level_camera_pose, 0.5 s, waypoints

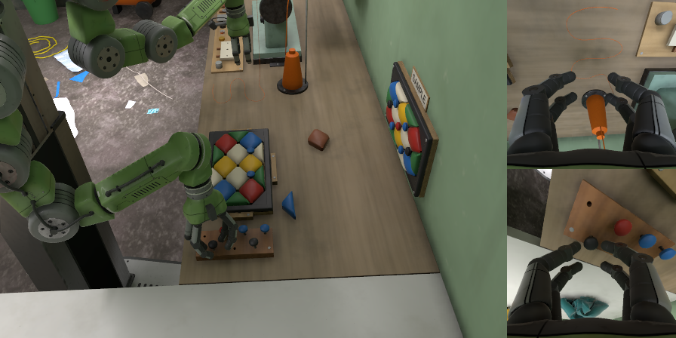R -144 871 689, 12 97 -21, 86 0 51, 29, tips 18 -23 146, 18 22 147, -18 22 147, -18 -23 146. L -83 775 1393, 7 99 7, -1 -7 100, 46, tips 18 31 146, 18 -31 147, -18 -31 146, -18 31 146. Base. Camera 1704, -4 68 73, 100 6 0
R464718422512597479586500551029t500500500i500500500m500500500r500500500 L479694598507599507499493600046t500500500i500500500m500500500r500500500 B500500500

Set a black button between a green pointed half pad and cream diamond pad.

R464719422512597479586500551005t500507500i500492500m500492500r500508500 Lm500501500
